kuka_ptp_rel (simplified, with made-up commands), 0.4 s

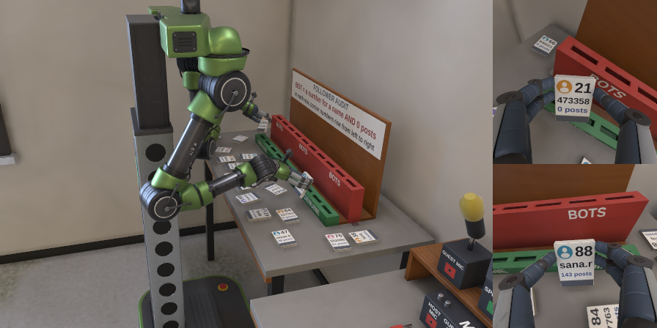R joints -13 -40 141 45 -44 61, 402 -114 117, 88 3 -47, 3 -100 0, 53, tips 0 -35 145, 12 36 146, -12 35 146. L joints 59 -2 121 71 -97 66, 454 487 140, 76 17 -63, 38 -89 23, 53, tips 0 35 145, 12 -36 147, -12 -36 146. Torso joints 566. Base. Camera -199 -1367 824, 26 87 -43, 96 -29 1

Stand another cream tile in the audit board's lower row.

R: PTP_REL {A1 4.05, A2 0.30, A3 -9.07, A4 31.51, A5 5.53, A6 -41.08}
R: GRIP(38.4)
L: PTP_REL {A1 -8.10, A2 -8.07, A3 3.07, A4 10.21, A5 6.85, A6 -27.47}
L: GRIP(38.5)
